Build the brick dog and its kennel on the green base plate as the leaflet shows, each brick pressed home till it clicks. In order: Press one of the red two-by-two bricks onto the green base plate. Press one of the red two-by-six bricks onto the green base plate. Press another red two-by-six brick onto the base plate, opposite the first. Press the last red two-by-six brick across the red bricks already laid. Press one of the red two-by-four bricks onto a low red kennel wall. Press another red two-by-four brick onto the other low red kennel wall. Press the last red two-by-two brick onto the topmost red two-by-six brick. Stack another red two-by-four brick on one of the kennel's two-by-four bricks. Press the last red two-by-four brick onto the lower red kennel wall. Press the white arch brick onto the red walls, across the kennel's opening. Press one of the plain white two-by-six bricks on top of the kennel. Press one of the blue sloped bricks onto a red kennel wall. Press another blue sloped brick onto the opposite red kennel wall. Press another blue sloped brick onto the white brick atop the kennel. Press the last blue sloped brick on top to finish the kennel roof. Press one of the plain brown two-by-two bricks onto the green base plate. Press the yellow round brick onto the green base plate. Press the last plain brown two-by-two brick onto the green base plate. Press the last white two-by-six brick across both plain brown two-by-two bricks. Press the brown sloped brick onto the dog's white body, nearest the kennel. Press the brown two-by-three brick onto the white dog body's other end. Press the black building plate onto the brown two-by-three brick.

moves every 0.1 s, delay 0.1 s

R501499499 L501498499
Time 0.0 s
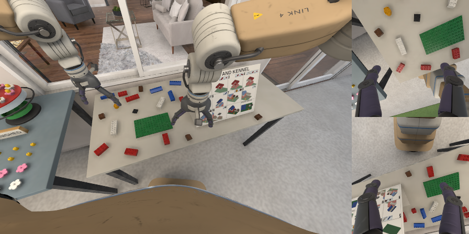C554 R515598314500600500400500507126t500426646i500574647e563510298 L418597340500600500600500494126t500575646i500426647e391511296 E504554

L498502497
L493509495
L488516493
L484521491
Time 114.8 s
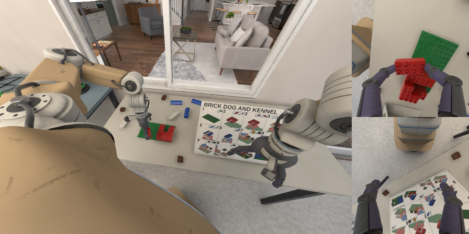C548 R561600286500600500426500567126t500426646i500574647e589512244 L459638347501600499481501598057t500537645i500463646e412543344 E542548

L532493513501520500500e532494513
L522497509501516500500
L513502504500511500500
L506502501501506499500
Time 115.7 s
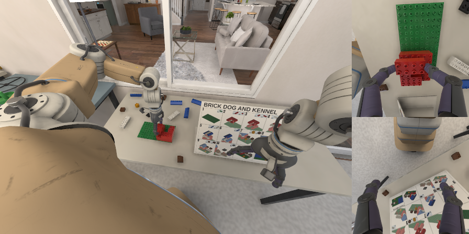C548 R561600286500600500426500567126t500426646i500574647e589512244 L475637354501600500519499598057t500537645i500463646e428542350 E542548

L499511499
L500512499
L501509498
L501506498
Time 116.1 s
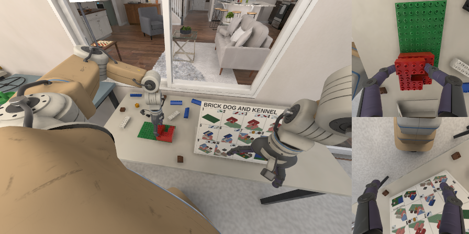C548 R561600286500600500426500567126t500426646i500574647e589512244 L475641354500600500519500598057t500537645i500463646e429544351 E542548

L500503499
L500502499
L500501498
hold
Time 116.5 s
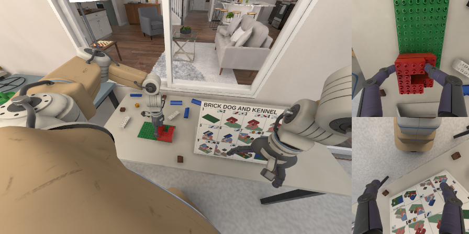C548 R561600286500600500426500567126t500426646i500574647e589512244 L475644354500600500519500598057t500537645i500463646e430546351 E542548

hold
L500502498
L500505498
L499507498
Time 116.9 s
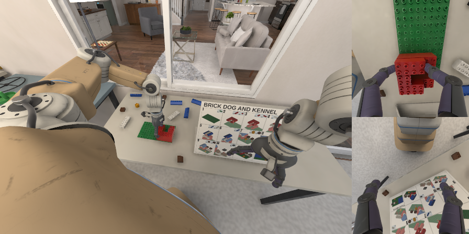C548 R561600286500600500426500567126t500426646i500574647e589512244 L475644354500600500519500598057t500536645i500463646e430546351 E542548

L499509498
L499509497
hold
hold
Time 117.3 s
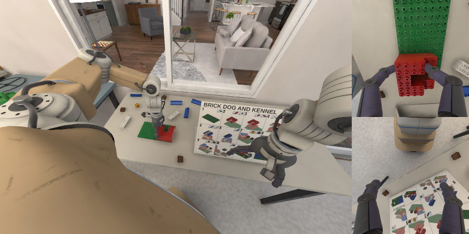C548 R561601287500600500426500567126t500426646i500574647e589512244 L475645354500600501519499598056t500536645i500463645e430547351 E542548

L500501497t500475494i500537489
L501497497t500491499i500513499
Lt500501500i500499500
L501498497t500503500i500497500
Lt500505500i500496500
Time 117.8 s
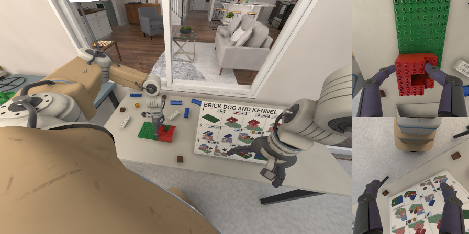C548 R561600286500600499426500567126t500426646i500574647e589512244 L475645353500600500519500598059t500538645i500462646e430546351 E542548

L500496498t500508500i500492500
L499489499t500508500
L499483501t500504500i500495500
L498482510
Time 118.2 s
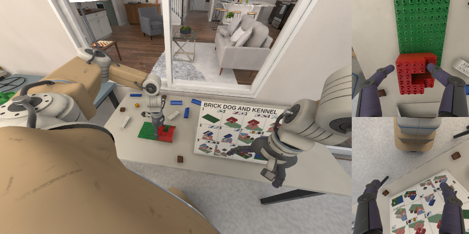C548 R561600286500600500426500567126t500426646i500574647e589512244 L475644353500600500519500598071t500544645i500457646e429545351 E542548

L495484520t500499501
L493490526
L493495529
L494498526
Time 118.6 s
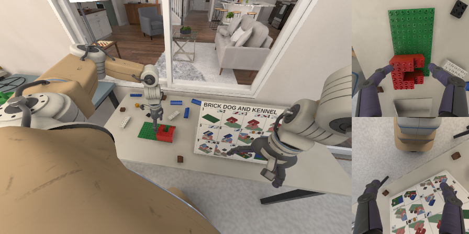C548 R561600286500600500426500567126t500426646i500574647e589512244 L474637360500600500519500598076t500547646i500454646e427543350 E542548

L495498520
L497498510
hold
hold
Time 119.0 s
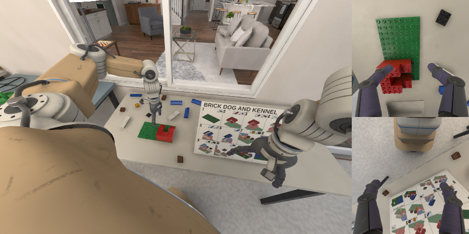C548 R561600286500600500426500567126t500426646i500574647e589512243 L471637370500600500519500598076t500546646i500454646e428542350 E542548

hold
hold
hold
B503499494
B509498483
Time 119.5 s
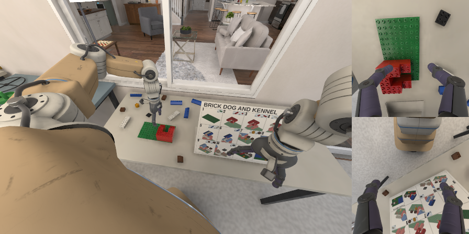C548 R561600286500600500426500567126t500426646i500574647e589512243 L471637370500600500519500598076t500546646i500454646e428542350 E542548

B515497470
L502499500 B521495459
B527493449
B531492440
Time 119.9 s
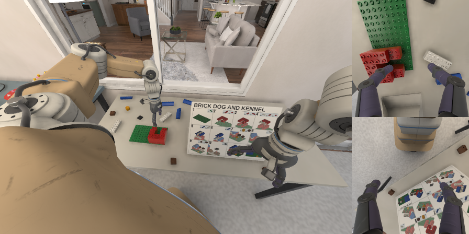C548 R561600286500600499426500567126t500426646i500574647e590512244 L472637371500600500519500598076t500546646i500454646e429542351 E542548

B534491433
B537490428
B538489426
B539489424
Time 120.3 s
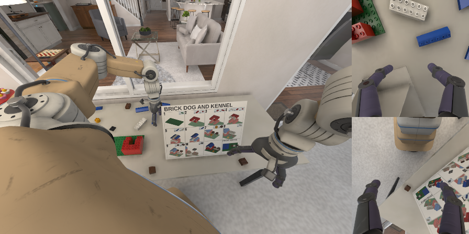C548 R561600286500600500426500567126t500426646i500574647e590512243 L471637370500600500519500598076t500546646i500454646e428542350 E542548

B539489424
B537490429
B534491434
B530492443
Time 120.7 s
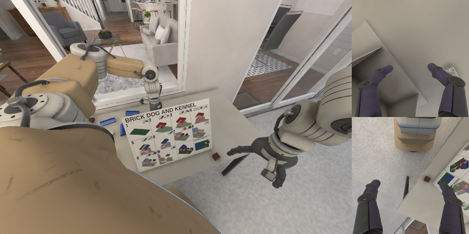C548 R561600286500600500426500567126t500426646i500574647e591512242 L471637370500600500519500598076t500546646i500454646e433542353 E542548

B526493451
B519495463
B513497475
B507499487
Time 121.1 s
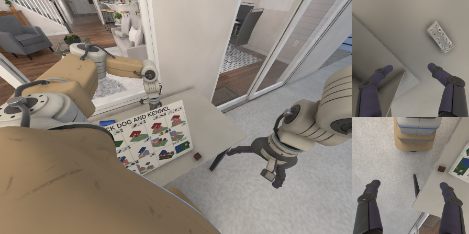C548 R560600286500600500426500567126t500426646i500574647e588512243 L471637370500600500519500598076t500546646i500454646e427542350 E542548

hold
hold
hold
hold
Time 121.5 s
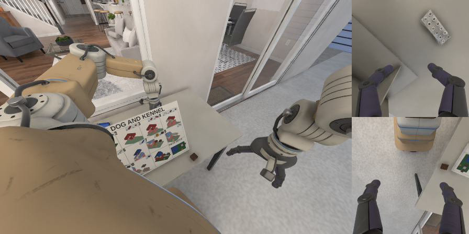C548 R560600286500600500426500567126t500426646i500574647e589512243 L471637370500600500519500598076t500546646i500454646e428542350 E542548

L495500507500509500500t500508500i500493501
L487502515500518500500t500517500i500483501
L482503522500526500500
L480504526500530500500
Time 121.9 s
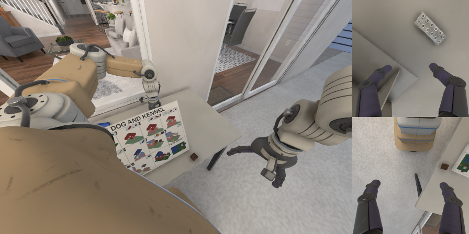C548 R561600286500600500426500567126t500426646i500574647e589512244 L468638374500600500532500595089t500554647i500448647e427543350 E542548

L479504527501531500500
L479505526501531500500i500499499
L482507522501528500500
L487508516501522500500
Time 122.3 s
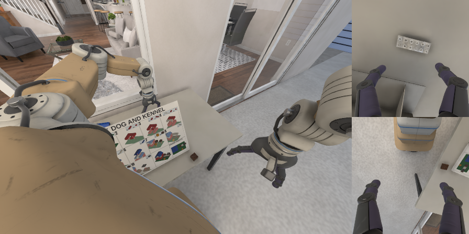C548 R561600286500600500426500567126t500426646i500574647e589512243 L459641386500600499571500571109t500563646i500437647e429543351 E542548

L493504507501512501500
hold
L500498499
hold
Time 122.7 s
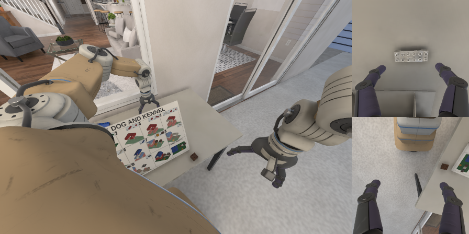C548 R561600286500600500426500567126t500426646i500574647e589512243 L456643391500600500584501554109t500563646i500437646e431544351 E542548

hold
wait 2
L501498498
L502498498
hold
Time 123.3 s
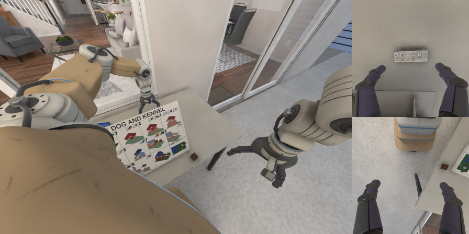C548 R561600286500600500426500567126t500426646i500574647e589512243 L456643391500600500584500554109t500563646i500437646e431544351 E542548

hold
L500498498
hold
L499502500
L498510503500501499500
L497517504
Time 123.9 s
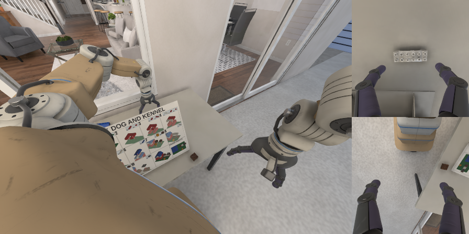C548 R561600286500600500426500567126t500426646i500574647e589512243 L456644391499600500584500554109t500563646i500437646e432545351 E542548

L497520503
L499519501
L500516499
L500509498
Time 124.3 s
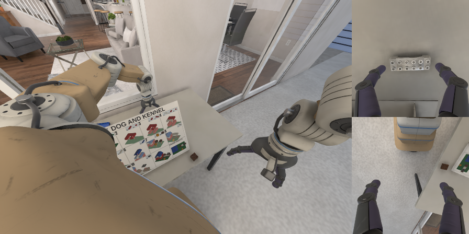C548 R561600286500600500426500567126t500426646i500574647e589512243 L455653393500600499584500554109t500563646i500437646e437551351 E542548

hold
hold
L500498498
Lt500495500i500506500
hold
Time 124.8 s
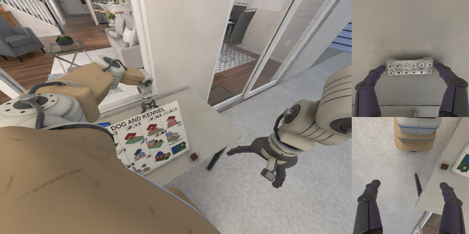C548 R561600286500600500426500567126t500426646i500574647e589512243 L455656393500600500584500554109t500563646i500437646e438553351 E542548

Li500506500
Lt500498499i500506500
Li500506500
Lt500498500i500506500
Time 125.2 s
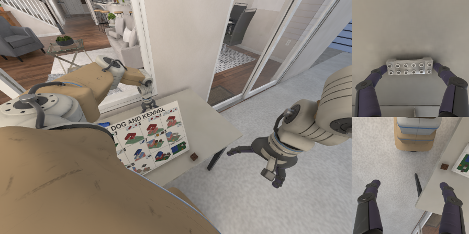C548 R561600286500600500426500567126t500426646i500574647e589512243 L455656393500600500584500554098t500558646i500444646e438553351 E542548

Lt500497500i500506500
Lt500499501i500502501
Lt500487501i500520500
Lt500473500i500539495
Lt500464497i500551488
